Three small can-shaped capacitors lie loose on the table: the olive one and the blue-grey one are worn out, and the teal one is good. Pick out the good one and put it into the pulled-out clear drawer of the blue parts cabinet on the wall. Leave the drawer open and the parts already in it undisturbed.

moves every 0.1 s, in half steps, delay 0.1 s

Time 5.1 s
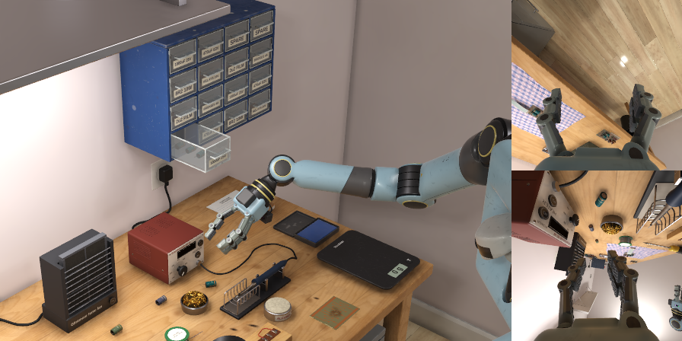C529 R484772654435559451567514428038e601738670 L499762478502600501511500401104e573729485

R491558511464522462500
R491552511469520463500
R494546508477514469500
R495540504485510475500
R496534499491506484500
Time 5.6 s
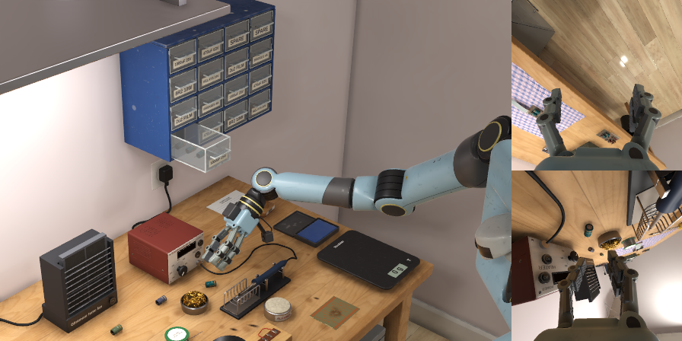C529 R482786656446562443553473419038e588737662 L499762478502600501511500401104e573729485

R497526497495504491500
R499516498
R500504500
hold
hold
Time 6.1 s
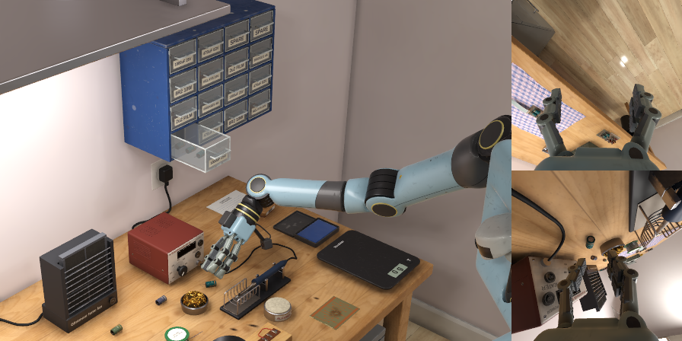C529 R481791655448563443549467419038e582736658 L499762478502600501511500401104e573729485

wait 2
R500502500
R500508500
R500510500
R500510500
R498510501
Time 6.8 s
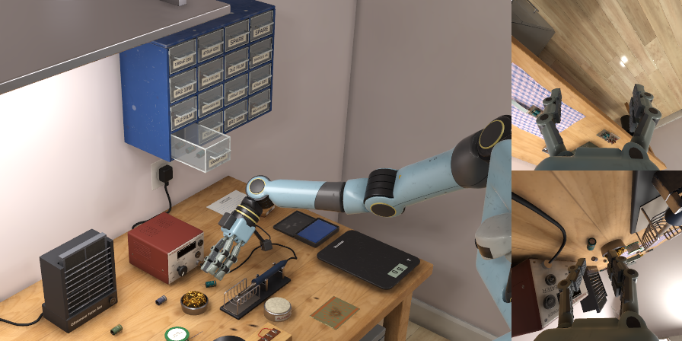C529 R481793655448563443549467419038e581735658 L499762477502600501511500401104e573729485

R498510501
R500510500
R500510500
R501510502
R500510500
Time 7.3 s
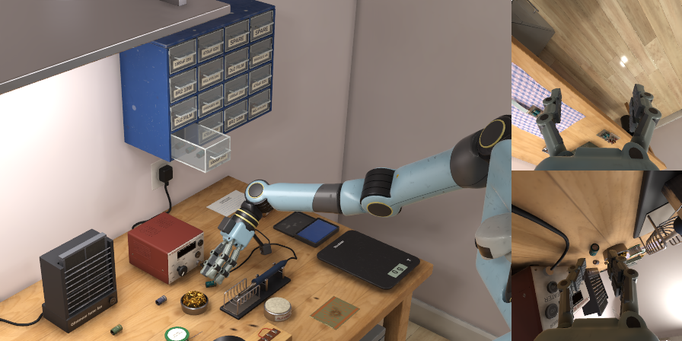C529 R481796655448563443549467419038e579734656 L499762478502600501511500401104e573729485

R500512500
R500510500
R500510500
R502510499
R502498499
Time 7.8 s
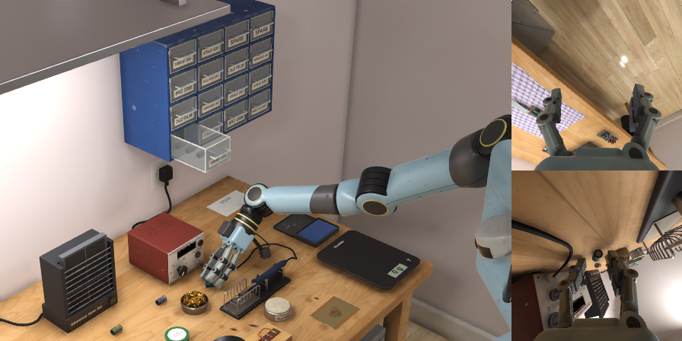C529 R481799656448563443549467419038e576732655 L499762478502600501511500401104e573729485

hold
hold
hold
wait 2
R500504500500500500492
R502506499500500500472
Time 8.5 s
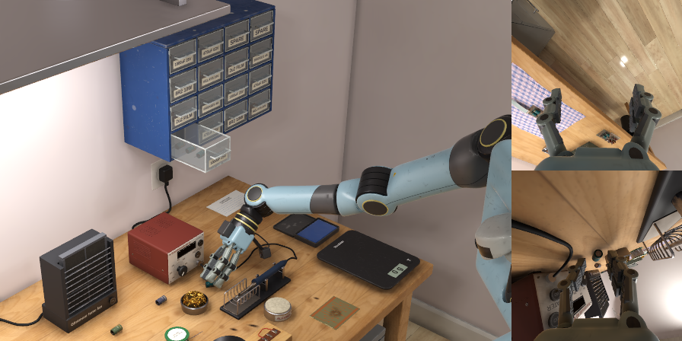C529 R481798656448563443549467419038e577733655 L499762478502600501511500401104e573729485

R501508498
hold
hold
hold
R500500500500500500495
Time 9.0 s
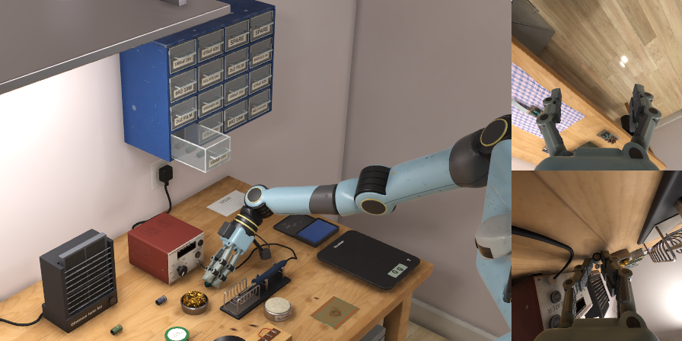C529 R481799656448563443549467419015e576732655 L499762477502600501511500401104e573729485

R500500500502500499504
hold
hold
R502492499
R502482501
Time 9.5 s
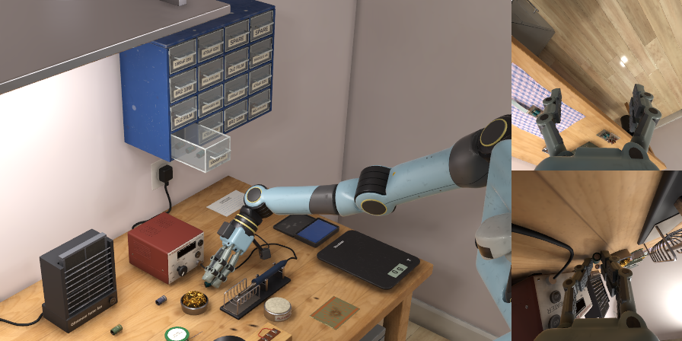C529 R481799655448564443549468419015e576732655 L499762477502600501511500401104e573729485

R502468499498500501500
R503454495496502501500
R505434488496504499500
R505414480493504496500
R504402470490506495500
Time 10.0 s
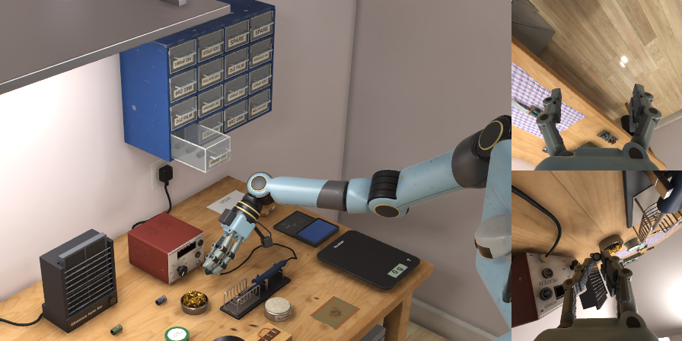C529 R481787654447563443547466418015e584736659 L499762478502600501511500401104e573729485

R503396466488508493500
R501396466488508493500
R497394470487510491500
R493392475487514489500
R489392482488516487500
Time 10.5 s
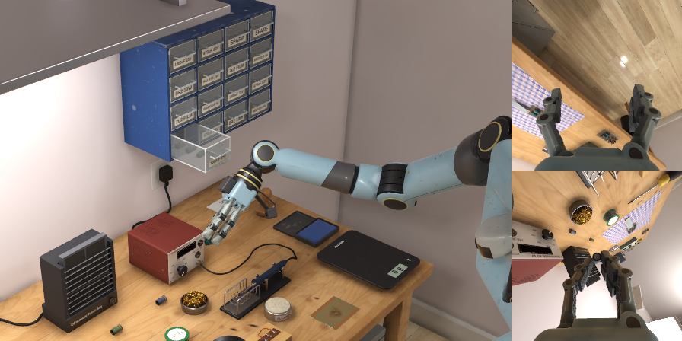C529 R481759646447561442536454419015e589735665 L499762478502600501511500401104e573729485

R486392494490518486500
R483392507494522485500
R481396520495526483500
R478400531497530482500
R475410545499532482500
